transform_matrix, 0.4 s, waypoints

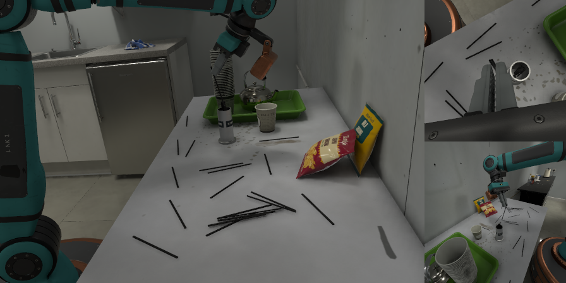R 417 464 240, -60 7 -80, -1 100 9, 4. Camera 857 -414 431, -44 81 -38, 89 44 -11
matrix: -0.803 -0.010 -0.596 0.417 -0.065 0.995 0.070 0.464 0.592 0.095 -0.800 0.240; gripper: 0.004

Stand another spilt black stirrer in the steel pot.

matrix: -0.705 0.102 -0.701 0.416 0.074 0.995 0.070 0.509 0.705 -0.002 -0.709 0.220; gripper: 0.006
